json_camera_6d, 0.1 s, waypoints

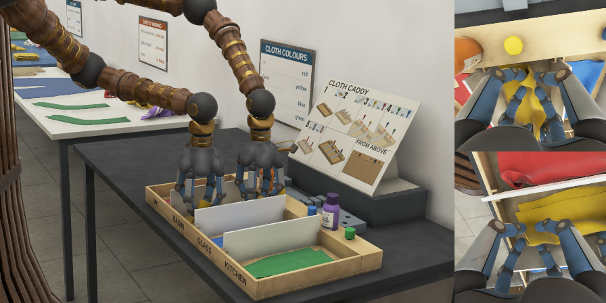R -75 155 1691, -3 96 28, 90 15 -40, 30, tips 0 -25 179, 28 0 179, 0 25 179, -27 0 179. L 93 140 1774, 0 97 24, 92 10 -38, 30, tips 0 25 179, 28 0 179, 0 -25 178, -28 0 179. Base. Camera 1521, 3 -96 -29
{"right": {"position": [-0.075, 0.155, 1.691], "rotation": [0.429, -0.240, 0.871, 0.902, 0.150, -0.404], "gripper": 0.030, "thumb": [0.000, -0.025, 0.179], "index": [0.028, 0.000, 0.179], "middle": [0.000, 0.025, 0.179], "ring": [-0.027, 0.000, 0.179]}, "left": {"position": [0.093, 0.140, 1.774], "rotation": [0.394, -0.218, 0.893, 0.919, 0.097, -0.382], "gripper": 0.030, "thumb": [0.000, 0.025, 0.179], "index": [0.028, 0.000, 0.179], "middle": [0.000, -0.025, 0.178], "ring": [-0.028, 0.000, 0.179]}, "base": [0.000, 0.000, 0.000]}

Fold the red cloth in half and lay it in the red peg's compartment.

{"right": {"position": [-0.073, 0.146, 1.684], "rotation": [0.429, -0.204, 0.880, 0.903, 0.105, -0.416], "gripper": 0.030, "thumb": [0.000, -0.025, 0.179], "index": [0.028, 0.000, 0.179], "middle": [0.000, 0.025, 0.179], "ring": [-0.027, 0.000, 0.179]}, "left": {"position": [0.097, 0.134, 1.766], "rotation": [0.395, -0.162, 0.904, 0.918, 0.032, -0.396], "gripper": 0.029, "thumb": [0.000, 0.025, 0.179], "index": [0.028, 0.000, 0.179], "middle": [0.000, -0.024, 0.179], "ring": [-0.027, 0.000, 0.179]}, "base": [0.000, 0.000, 0.000]}
